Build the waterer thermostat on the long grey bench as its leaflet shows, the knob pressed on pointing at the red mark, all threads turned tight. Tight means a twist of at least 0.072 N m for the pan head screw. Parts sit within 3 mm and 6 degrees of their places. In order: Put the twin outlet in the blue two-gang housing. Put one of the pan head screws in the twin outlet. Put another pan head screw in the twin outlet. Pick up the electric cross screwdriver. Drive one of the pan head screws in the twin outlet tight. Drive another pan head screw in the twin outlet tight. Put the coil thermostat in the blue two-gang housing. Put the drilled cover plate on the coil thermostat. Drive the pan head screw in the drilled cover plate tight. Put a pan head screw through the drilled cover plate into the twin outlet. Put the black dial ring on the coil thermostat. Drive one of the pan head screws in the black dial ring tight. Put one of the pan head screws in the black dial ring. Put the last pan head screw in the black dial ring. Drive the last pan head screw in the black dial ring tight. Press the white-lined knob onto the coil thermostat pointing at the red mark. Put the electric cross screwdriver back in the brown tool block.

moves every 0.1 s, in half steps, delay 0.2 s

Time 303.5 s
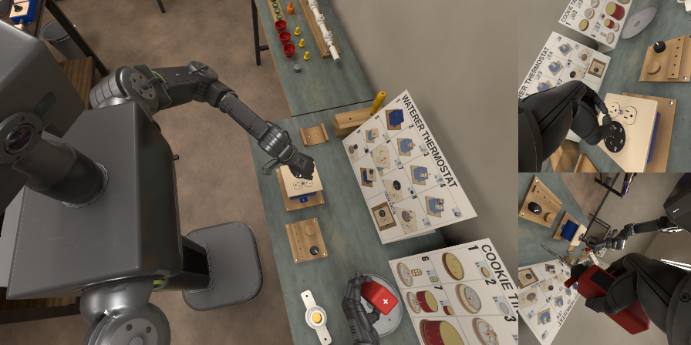C566 R556668252566526570427500569036t520511604i517561606m502558606r490556602l476583588e489621170 L527708339505599511409500541000t514472591i516455592m506463557r492465551l483467547e448653395

L497514541
L496520524
L497522510
L497522503
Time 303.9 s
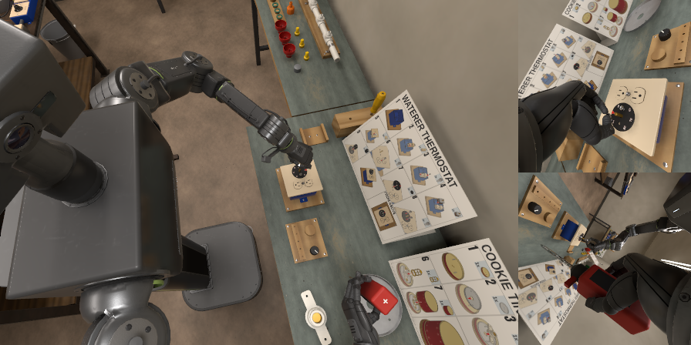C566 R556668252566526570427500569036t520511604i517561606m502558606r490556602l476583588e489621170 L527708348505599511409500541000t514471591i516455592m506463557r492465551l483467547e446649399

L497516501
L497512501
hold
L497502501499500497500
